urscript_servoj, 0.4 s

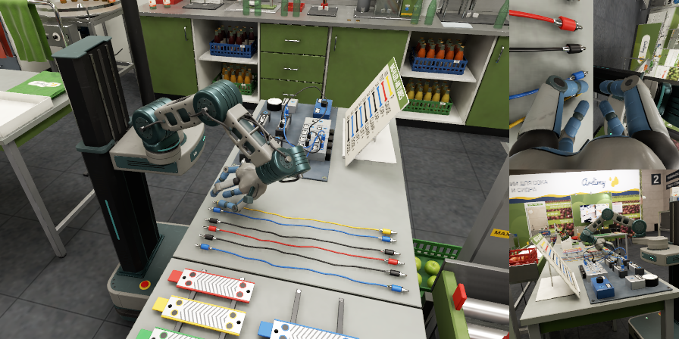R joints 67 -44 56 81 -68 107 -80, 331 -245 897, -82 6 -57, -36 73 58, 35, tips 0 -27 157, 27 0 157, 0 27 157, -27 0 157. Torso joints 568. Base. Camera 572 -1043 1584, -14 80 -59, 99 17 -1
servoj([1.1758, -0.7678, 0.9728, 1.4139, -1.1827, 1.8706, -1.3895])
rq_move(199)
set_thumb([0.000, -0.027, 0.157])
set_index([0.027, 0.000, 0.157])
set_middle([0.000, 0.027, 0.157])
set_ring([-0.027, 0.000, 0.157])
set_torso([0.568])
set_base([0.000, 0.000, 0.0000])

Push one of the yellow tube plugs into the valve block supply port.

servoj([1.2261, -0.8262, 1.0620, 1.3407, -1.2277, 1.8602, -1.3375])
rq_move(215)
set_thumb([0.000, -0.021, 0.157])
set_index([0.023, 0.000, 0.157])
set_middle([0.000, 0.022, 0.157])
set_ring([-0.021, 0.000, 0.157])
set_base([0.000, 0.000, -0.0001])
